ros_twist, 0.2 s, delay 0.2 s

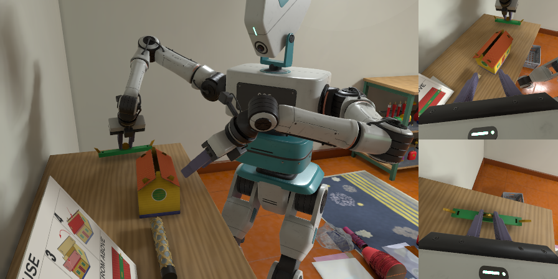R 236 -551 55, -35 -48 -80, -81 59 0, 29. L 487 -43 192, -7 -71 -70, -100 10 0, 60. Base. Camera 1148 394 579, -80 -48 -36, -52 86 1

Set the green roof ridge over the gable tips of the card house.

right_twist: {linear: {x: 0.051, y: 0.072, z: 0.135}, angular: {x: 0.00, y: -0.02, z: 0.68}}
right_gripper: {position: 0.023}
left_twist: {linear: {x: 0.000, y: 0.000, z: 0.000}, angular: {x: 0.00, y: 0.00, z: 0.00}}
left_gripper: {position: 0.060}
cmd_vel: {linear: {x: 0.000, y: 0.000}, angular: {z: 0.00}}
